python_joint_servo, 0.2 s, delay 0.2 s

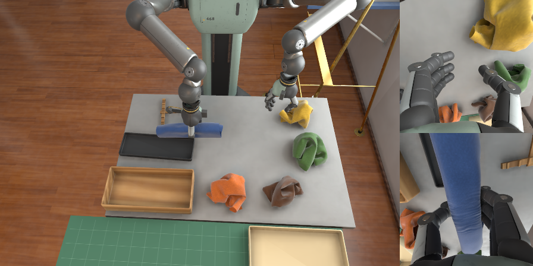R joints 114 13 -120 74 -73 29 -28, 624 -110 887, 0 0 -100, -100 5 0, 18, tips 0 -22 145, 23 14 147, 0 14 147, -23 13 146. L joints 125 41 -121 109 -74 21 42, 511 238 905, 1 0 -100, 38 93 0, 45, tips 0 32 145, 23 -30 147, 0 -30 147, -23 -31 147. Torso joints 608. Base. Camera 1269 -16 1870, -54 -6 -84, -5 100 -4
right.servo_j([1.987, 0.220, -2.102, 1.286, -1.269, 0.505, -0.486])
right.gripper.move(0.018)
right.move_thumb(0.000, -0.022, 0.145)
right.move_index(0.023, 0.014, 0.147)
right.move_middle(0.000, 0.014, 0.147)
right.move_ring(-0.023, 0.013, 0.146)
left.servo_j([2.180, 0.720, -2.119, 1.908, -1.297, 0.370, 0.733])
left.gripper.move(0.045)
left.move_thumb(0.000, 0.032, 0.145)
left.move_index(0.023, -0.030, 0.147)
left.move_middle(0.000, -0.030, 0.147)
left.move_ring(-0.023, -0.031, 0.147)
torso.move(0.608)
base.move(0.000, 0.000, 0.000)

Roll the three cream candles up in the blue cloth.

right.servo_j([2.008, 0.149, -2.073, 1.370, -1.238, 0.504, -0.333])
right.gripper.move(0.015)
right.move_thumb(0.000, -0.021, 0.145)
right.move_index(0.023, 0.013, 0.146)
right.move_middle(0.000, 0.012, 0.147)
right.move_ring(-0.023, 0.012, 0.146)
left.servo_j([2.230, 0.753, -2.152, 1.960, -1.305, 0.377, 0.824])
left.gripper.move(0.035)
left.move_thumb(0.000, 0.025, 0.144)
left.move_index(0.023, -0.025, 0.146)
left.move_middle(0.000, -0.026, 0.146)
left.move_ring(-0.023, -0.026, 0.146)
torso.move(0.607)
